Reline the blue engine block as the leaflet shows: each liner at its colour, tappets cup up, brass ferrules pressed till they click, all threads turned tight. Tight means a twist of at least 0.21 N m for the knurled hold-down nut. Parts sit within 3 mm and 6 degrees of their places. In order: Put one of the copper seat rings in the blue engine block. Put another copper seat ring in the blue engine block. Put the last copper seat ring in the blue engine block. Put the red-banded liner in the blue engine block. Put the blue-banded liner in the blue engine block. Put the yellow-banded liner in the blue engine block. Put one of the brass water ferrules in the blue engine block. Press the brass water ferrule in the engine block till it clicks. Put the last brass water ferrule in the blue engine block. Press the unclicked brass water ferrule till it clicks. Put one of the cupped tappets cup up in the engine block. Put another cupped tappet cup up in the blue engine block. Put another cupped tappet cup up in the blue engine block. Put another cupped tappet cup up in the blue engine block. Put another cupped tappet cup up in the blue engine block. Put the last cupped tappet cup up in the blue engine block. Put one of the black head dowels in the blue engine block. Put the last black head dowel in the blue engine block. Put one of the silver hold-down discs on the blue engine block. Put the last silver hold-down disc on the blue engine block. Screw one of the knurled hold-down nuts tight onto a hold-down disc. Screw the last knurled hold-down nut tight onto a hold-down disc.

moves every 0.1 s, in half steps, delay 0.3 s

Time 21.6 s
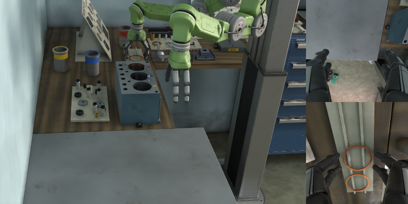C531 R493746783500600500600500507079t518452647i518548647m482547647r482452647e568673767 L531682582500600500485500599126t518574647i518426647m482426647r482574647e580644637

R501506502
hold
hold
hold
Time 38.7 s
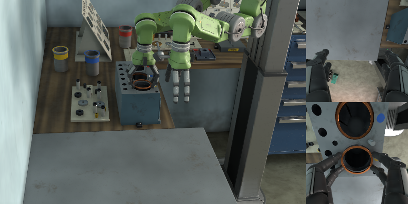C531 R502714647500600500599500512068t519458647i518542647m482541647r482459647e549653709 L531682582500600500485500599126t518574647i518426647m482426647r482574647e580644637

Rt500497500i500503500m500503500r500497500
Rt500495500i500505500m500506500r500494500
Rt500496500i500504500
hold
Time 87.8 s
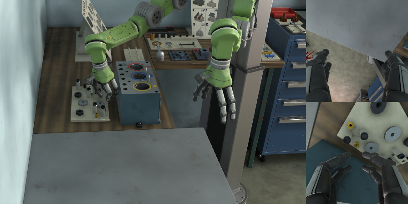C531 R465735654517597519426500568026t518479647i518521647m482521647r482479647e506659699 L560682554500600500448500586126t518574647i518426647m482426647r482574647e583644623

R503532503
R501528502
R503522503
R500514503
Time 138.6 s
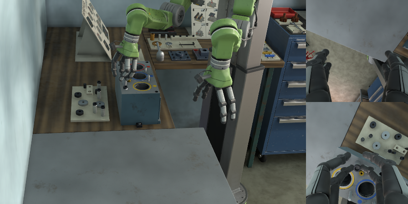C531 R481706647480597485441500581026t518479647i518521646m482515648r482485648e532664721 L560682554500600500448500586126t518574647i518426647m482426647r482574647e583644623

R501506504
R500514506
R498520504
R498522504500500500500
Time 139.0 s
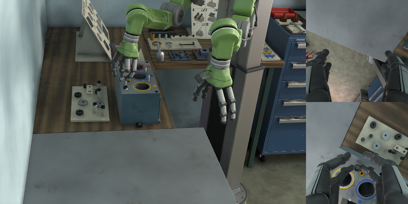C531 R481707647480597485441501581026t518479647i518521646m482515648r482485648e532665721 L560682554500600500448500586126t518574647i518426647m482426647r482574647e583644623

R501520504
R501512504
hold
hold
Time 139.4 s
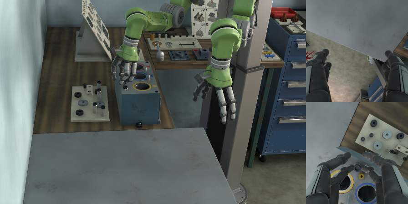C531 R481712647480597485441500581026t518479647i518521646m482515648r482485648e532666722 L560682554500600500448500586126t518574647i518426647m482426647r482574647e583644623

R500500503
hold
Rm500493498r500507498
Rm500498499r500502499
R501498504500498500500i500501500m500501500r500499500
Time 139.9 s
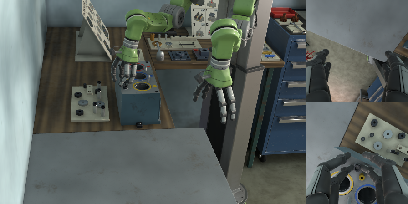C531 R481712647480597485441501581026t518479647i518521646m482515648r482485648e532667722 L560682554500600500448500586126t518574647i518426647m482426647r482574647e583644623

Rt500498500i500502500m500502500r500499500
R500496503t500497500i500503500m500502500r500498500
R500486503t500498500i500501500m500502500
R501474504t500501500i500499500
R495466512500508500500t500503500i500498500m500504499r500497499
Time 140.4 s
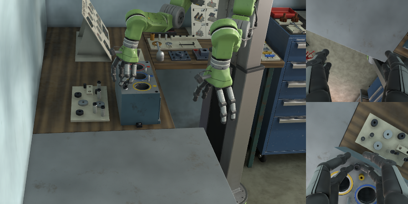C531 R481712648480597485440500580028t518478647i518522647m482516648r482484648e532667722 L560682554500600500448500586126t518574647i518426647m482426647r482574647e583644623

R485466526500514500500t500502500m500505499r500495499
R472474550500522500500m500504499r500496499
R462486569500530500500m500502499
R455504583500534500500
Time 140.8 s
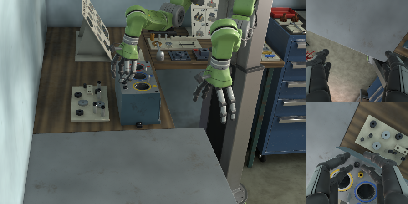C531 R480707649480597486443500582027t518479647i518522646m482519648r482482648e532665722 L560682554500600500448500586126t518574647i518426647m482426647r482574647e583644623

R453520587502536499500
R455534586503536500500
R455544583501536502500m500499500r500501500
R457552579501536502500
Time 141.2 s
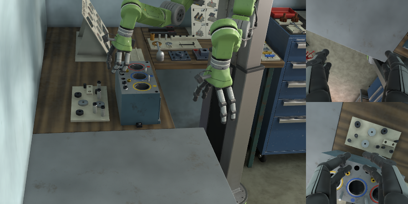C531 R471706663477597490462501592026t518479647i518521646m482522646r482478647e532666729 L560682554500600500448500586126t518574647i518426647m482426647r482574647e583644623

R459556575501536502500
R458560570501536502500
R458564568501536502500
R460562561500534500500
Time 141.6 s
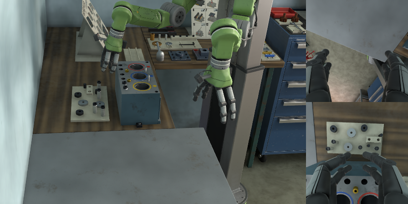C531 R461715680476597496488501599026t518479647i518521646m482521646r482479647e533670733 L560682554500600500448500586126t518574647i518426647m482426647r482574647e583644623

R465558551500530500500
R475544535501522502500
R485530523501514502500
R492514512
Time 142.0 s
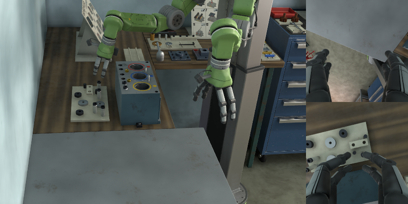C531 R452729694477597503513500599026t518479647i518521646m482521646r482479647e531674734 L560682554500600500448500586126t518574647i518426647m482426647r482574647e583644623

hold
hold
hold
hold
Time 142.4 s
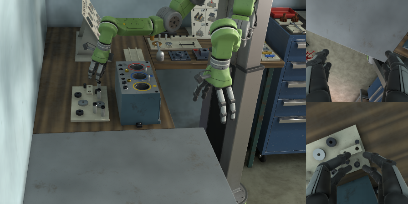C531 R449735698477597505522500598026t518479647i518521646m482521646r482479647e530675734 L560682554500600500448500586126t518574647i518426647m482426647r482574647e583644623

R501500502500502500500
R501504502
R500510500498500501500
R500518500
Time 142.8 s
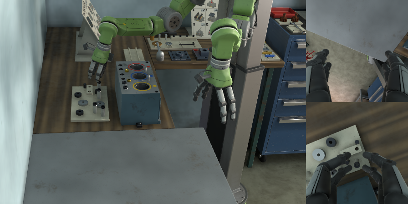C531 R449734698476597506522500598026t518479647i518521646m482521646r482479647e530675734 L560682554500600500448500586126t518574647i518426647m482426647r482574647e583644623

R500522500
R501522502
R501516502
R503510503
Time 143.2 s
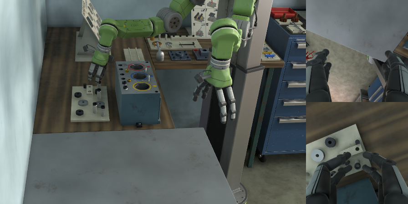C531 R449738697476597505522500598026t518479647i518521646m482521646r482479647e530676734 L560682554500600500448500586126t518574647i518426647m482426647r482574647e583644623

hold
hold
hold
Rm500492500r500509499
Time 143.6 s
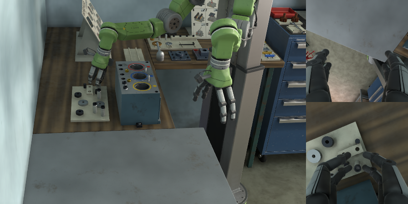C531 R449741697476597505522500598026t518479647i518521646m482521646r482479647e530677734 L560682554500600500448500586126t518574647i518426647m482426647r482574647e583644623

hold
Rm500492500r500509499
Rm500491498r500509498
Rm500490498r500510498
hold
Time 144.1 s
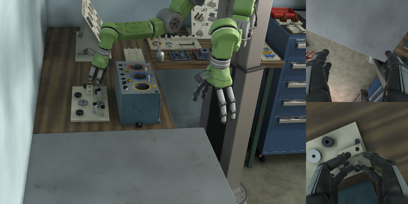C531 R449740697476597505522500598026t518479647i518521646m482516647r482485647e530677734 L560682554500600500448500586126t518574647i518426647m482426647r482574647e583644623

hold
hold
Rm500490497
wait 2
R500488503
R500470500
R502446496
R506428492
R513414481
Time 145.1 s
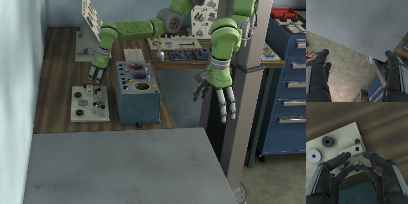C531 R449739697476597505522500598026t518479647i518521646m482515648r482486648e530676734 L560682554500600500448500586126t518574647i518426647m482426647r482574647e583644623

R521408466
R531412453
R540420442e495462478
R548430436502500499500
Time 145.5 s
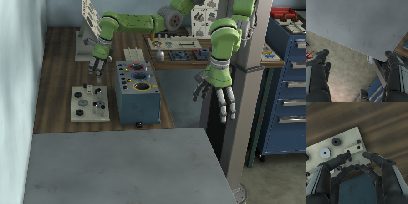C531 R451723694475597505522501598026t518479647i518521646m482515648r482486648e530672733 L560682554500600500448500586126t518574647i518426647m482426647r482574647e583644623

R555438432
R562450431
R565460431
R565478434
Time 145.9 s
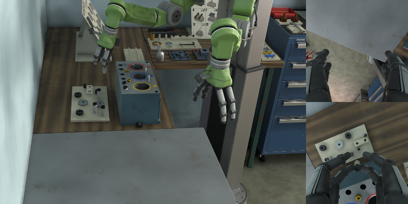C531 R459708681475597505522500598026t518479647i518521646m482515648r482486648e530665729 L560682554500600500448500586126t518574647i518426647m482426647r482574647e583644623

R560496444
R546510461
R527516479
R512512492
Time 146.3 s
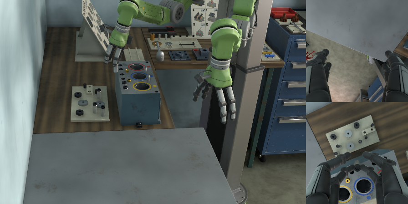C531 R473701667475597506522500598026t518479647i518521646m482515648r482486648e531662724 L560682554500600500448500586126t518574647i518426647m482426647r482574647e583644623

hold
hold
hold
R501502504
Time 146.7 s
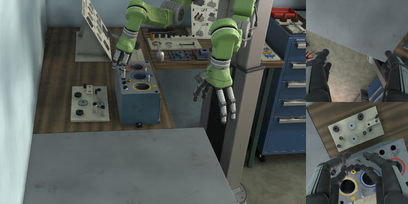C531 R478704662476597506522500598026t518479647i518521646m482515648r482486648e532663723 L560682554500600500448500586126t518574647i518426647m482426647r482574647e583644623

R502504506
R502506506
R501508504
R501510504
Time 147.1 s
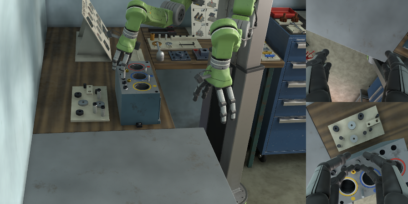C531 R478704663476597506522500598026t518479647i518521646m482515648r482486648e532664723 L560682554500600500448500586126t518574647i518426647m482426647r482574647e583644623

R500508503
R501504502
hold
hold
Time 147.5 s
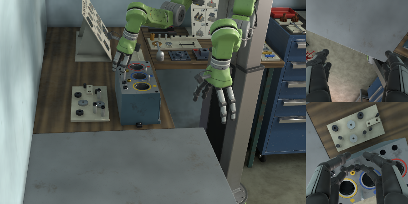C531 R478706663476597506522500598026t518479647i518521646m482515648r482486648e532665723 L560682554500600500448500586126t518574647i518426647m482426647r482574647e583644623

hold
R501506504
R501514504
R500520503
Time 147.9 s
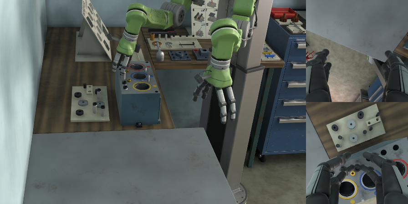C531 R478707663476597506522500598026t518479647i518521646m482515648r482486648e533665723 L560682554500600500448500586126t518574647i518426647m482426647r482574647e583644623

R501520502
R503518503
R503514503
hold
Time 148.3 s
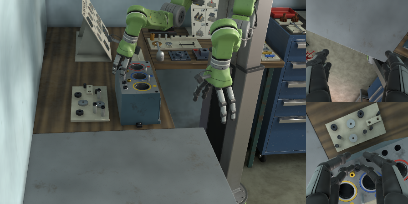C531 R478710663476597506522500598026t518479647i518521646m482515648r482486648e533667724 L560682554500600500448500586126t518574647i518426647m482426647r482574647e583644623

hold
hold
Rm500493498r500507498
Rm500498499r500502499
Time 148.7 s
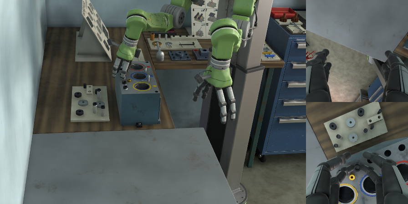C531 R478712663476597506522500598026t518479647i518521646m482515648r482486648e533667724 L560682554500600500448500586126t518574647i518426647m482426647r482574647e583644623

Ri500501500m500501500r500499500
R501498504t500498500i500502500m500502500r500499500
R500488503t500497500i500503500m500502500r500498500
R500474503t500498500i500501500m500502500
R494468505t500501500i500499500
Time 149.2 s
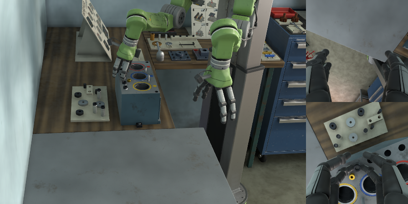C531 R478712663476597506522500598027t518479647i518522647m482516648r482484648e533667724 L560682554500600500448500586126t518574647i518426647m482426647r482574647e583644623

R483470511500498500500t500503500i500498500m500503499r500497499
R463486521i500498500m500505499r500495499
R442504531500498500500t500501500m500504499
R430530538m500502499
